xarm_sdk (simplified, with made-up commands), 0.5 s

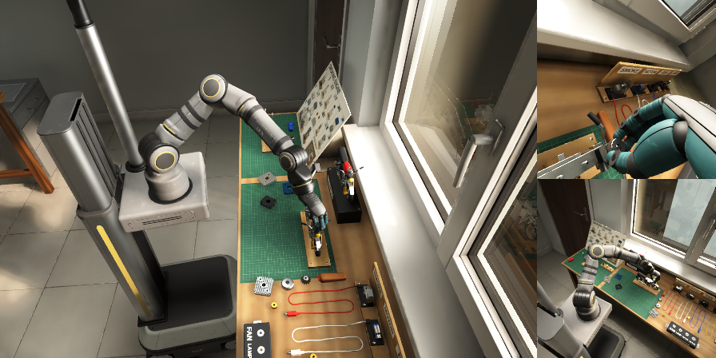R 497 -269 139, 0 2 -100, 34 -94 -1, 10, tips 14 29 104, 20 52 105, 6 50 104. Base. Camera 264 -956 998, 10 72 -68, 98 -18 -5
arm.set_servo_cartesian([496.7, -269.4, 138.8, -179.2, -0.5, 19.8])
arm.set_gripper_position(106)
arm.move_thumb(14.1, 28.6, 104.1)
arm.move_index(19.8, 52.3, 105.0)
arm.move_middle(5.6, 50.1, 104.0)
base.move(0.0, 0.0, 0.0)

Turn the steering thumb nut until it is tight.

arm.set_servo_cartesian([498.6, -269.1, 139.0, -180.1, -0.1, -24.1])
arm.set_gripper_position(0)
arm.move_thumb(16.3, 41.0, 99.9)
arm.move_index(18.8, 46.5, 103.4)
arm.move_middle(5.2, 46.1, 102.5)
base.move(-0.1, -0.1, 0.0)
